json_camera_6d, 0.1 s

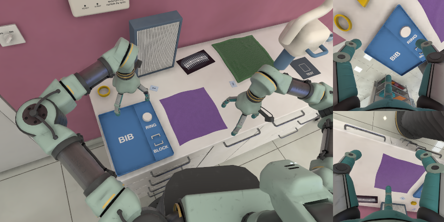R 287 27 852, -10 52 85, -98 9 -17, 131, tips 0 -73 147, 64 37 147, -64 37 147. L -150 -48 823, -10 50 86, 99 -2 13, 131, tips 0 73 147, 63 -37 147, -63 -37 147. Base. Camera 854, 10 -51 -85
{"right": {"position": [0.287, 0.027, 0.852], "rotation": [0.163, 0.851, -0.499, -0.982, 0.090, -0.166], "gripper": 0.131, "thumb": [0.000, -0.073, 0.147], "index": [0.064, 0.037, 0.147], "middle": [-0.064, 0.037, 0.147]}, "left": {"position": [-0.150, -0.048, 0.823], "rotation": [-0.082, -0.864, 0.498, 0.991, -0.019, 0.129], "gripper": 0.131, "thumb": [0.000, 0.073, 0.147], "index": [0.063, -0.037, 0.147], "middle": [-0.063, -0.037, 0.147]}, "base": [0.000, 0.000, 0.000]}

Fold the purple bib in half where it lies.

{"right": {"position": [0.262, 0.038, 0.862], "rotation": [0.333, 0.808, -0.486, -0.939, 0.237, -0.250], "gripper": 0.116, "thumb": [0.000, -0.066, 0.146], "index": [0.055, 0.032, 0.146], "middle": [-0.055, 0.032, 0.146]}, "left": {"position": [-0.098, -0.066, 0.866], "rotation": [-0.018, -0.876, 0.482, 0.994, 0.035, 0.101], "gripper": 0.115, "thumb": [0.000, 0.065, 0.147], "index": [0.054, -0.032, 0.147], "middle": [-0.054, -0.032, 0.147]}, "base": [0.000, 0.000, 0.000]}
